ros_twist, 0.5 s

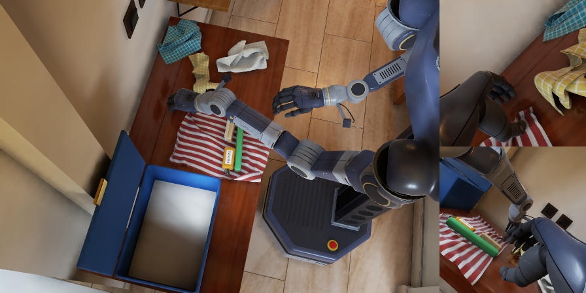R 310 -75 99, 61 19 -77, 73 23 64, 44, tips 15 18 124, 21 76 125, 4 76 125, -13 77 122, -28 79 109. L 640 -59 23, 17 -5 -98, -96 24 -17, 46, tips 15 -16 124, 21 -77 125, 4 -77 125, -13 -78 122, -28 -79 109. Base. Camera 402 538 1233, 7 -37 -93, -97 -23 2

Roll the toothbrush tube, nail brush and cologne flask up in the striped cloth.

right_twist: {linear: {x: 0.000, y: 0.000, z: 0.000}, angular: {x: 0.00, y: 0.00, z: 0.00}}
right_gripper: {position: 0.044}
right_thumb: {thumb_x: 0.000, thumb_y: 0.000, thumb_z: 0.000}
right_index: {index_x: 0.000, index_y: 0.000, index_z: 0.000}
right_middle: {middle_x: 0.000, middle_y: 0.000, middle_z: 0.000}
right_ring: {ring_x: 0.000, ring_y: 0.000, ring_z: 0.000}
right_little: {little_x: 0.000, little_y: 0.000, little_z: 0.000}
left_twist: {linear: {x: 0.005, y: -0.003, z: 0.001}, angular: {x: 0.00, y: 0.00, z: 0.00}}
left_gripper: {position: 0.046}
left_thumb: {thumb_x: 0.000, thumb_y: 0.000, thumb_z: 0.000}
left_index: {index_x: 0.000, index_y: 0.000, index_z: 0.000}
left_middle: {middle_x: 0.000, middle_y: 0.000, middle_z: 0.000}
left_ring: {ring_x: 0.000, ring_y: 0.000, ring_z: 0.000}
left_little: {little_x: -0.001, little_y: -0.003, little_z: -0.001}
cmd_vel: {linear: {x: 0.000, y: 0.000}, angular: {z: 0.000}}
